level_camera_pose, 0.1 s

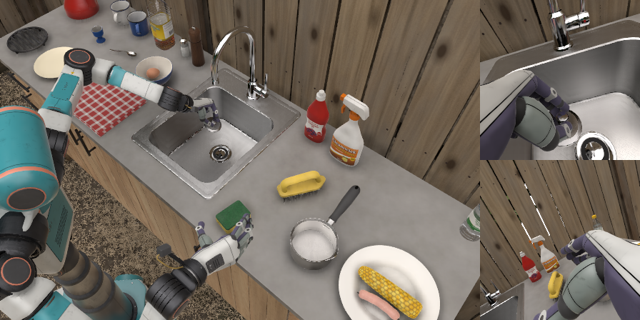R -69 882 468, 4 38 92, 98 -20 4, 93, tips 15 -10 122, 21 103 119, 4 105 123, -13 105 119, -28 101 98. L -144 1189 1064, 34 92 -20, -54 2 -84, 14, tips 15 -34 121, 24 -62 123, 6 -63 122, -8 -29 64, -17 -31 56. Camera 2079, -3 80 59, 100 4 0
R483720367504538592598480504093t500500500i500500500m500500500r500500500l500500500 L464797516534592480446502416014t500500500i500500500m500500500r500500500l500500500

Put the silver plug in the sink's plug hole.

R483721367504538592598480504093 L467805510530593480442501419000t502484495i498510497m500507498r500500499
